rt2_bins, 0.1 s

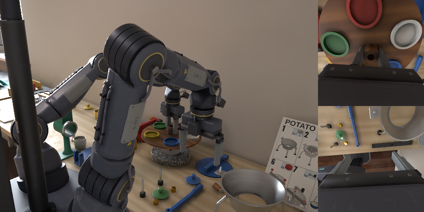R 340 -289 252, 0 0 -100, 0 -100 0, 110. L 623 42 136, -1 0 -100, -17 -99 0, 35. Base. Camera -335 -719 687, 71 62 -34, 66 -75 1

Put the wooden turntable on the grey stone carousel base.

0 128 128 128 128 128 128 0 128 128 128 128 128 128 199 128 128 128
